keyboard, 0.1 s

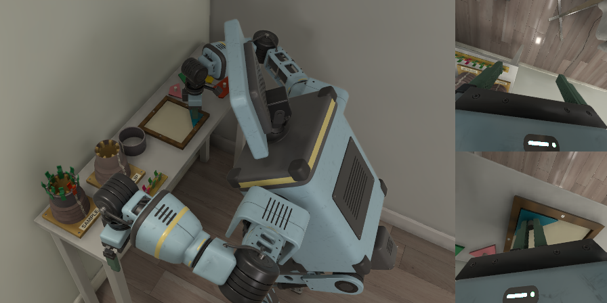R -61 1234 1200, 0 100 0, 5 0 -100, 11. L -185 985 519, 0 100 0, -37 0 -93, 110. Base. Camera 1267, 4 77 64, 100 -5 0

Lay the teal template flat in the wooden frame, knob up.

R> x11
